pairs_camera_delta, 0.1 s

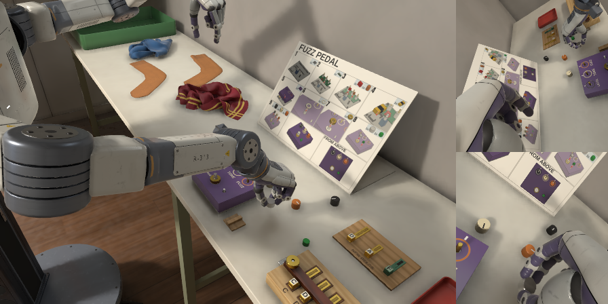R 99 112 800, -1 80 60, 88 -27 38, 13, tips 16 33 124, 24 60 125, 6 62 125, -10 41 59, -21 40 53. L -59 -320 933, -1 81 59, -79 -37 49, 36, tips 15 -12 125, 14 -82 125, 6 -44 74, -10 -40 66, -22 -39 60. Base. Camera 627, 1 -80 -60

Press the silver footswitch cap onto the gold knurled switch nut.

R: position x=-54 y=-37 z=+16 rotation rx=+0.1 ry=-9.1 rz=-6.2 grip=-13 thumb thumb_x=+2 thumb_y=+19 thumb_z=-7 index index_x=-2 index_y=-9 index_z=-3 middle middle_x=+0 middle_y=-10 middle_z=-5 ring ring_x=+0 ring_y=+1 ring_z=-2 little little_x=+0 little_y=+1 little_z=-1 | L: position x=+0 y=+0 z=+0 grip=-1 thumb thumb_x=+0 thumb_y=+0 thumb_z=+0 middle middle_x=-1 middle_y=+0 middle_z=+0 ring ring_x=+0 ring_y=+0 ring_z=+0 little little_x=+0 little_y=+0 little_z=+1 | base forward=+0 left=+0 turn_left=+0.0
